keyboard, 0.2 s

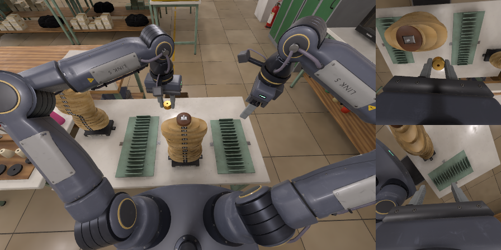R 195 369 322, -14 99 7, 44 0 90, 66. L -77 414 374, 0 100 0, -99 0 11, 31. Base. Camera 789, 0 83 56, 100 0 0

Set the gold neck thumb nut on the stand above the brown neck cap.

L> d21 r34 s21 q7 x31
